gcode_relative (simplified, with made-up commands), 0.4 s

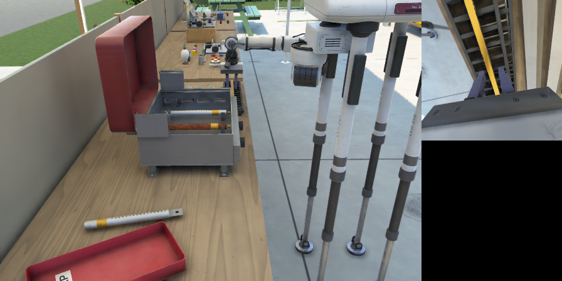R 528 -407 75, 1 0 -100, 100 -3 1, 29. Base. Camera 544 1379 674, 5 -89 -45, -100 -4 -3

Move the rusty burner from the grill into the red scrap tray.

G91 G1 X29.7 Y74.9 Z45.3 A-0.3 B-0.1 C-13.4 S43.3
